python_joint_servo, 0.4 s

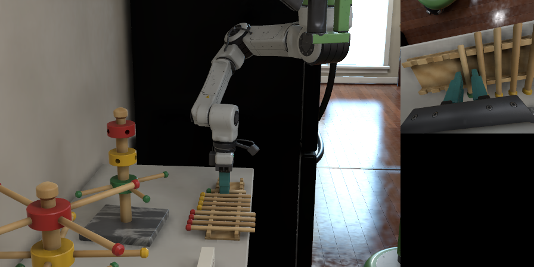R joints 76 89 -130 124 -116 59 -105, 576 -111 30, 0 0 -100, 34 94 0, 22. Torso joints 452. Base. Camera 1017 1441 671, -22 -93 -28, -97 23 -1
arm.servo_j([1.324, 1.546, -2.269, 2.156, -2.030, 1.023, -1.826])
arm.gripper.move(0.022)
torso.move(0.452)
base.move(0.000, 0.000, 0.000)

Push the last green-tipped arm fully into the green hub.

arm.servo_j([1.331, 1.527, -2.270, 2.146, -2.043, 1.030, -1.834])
arm.gripper.move(0.000)
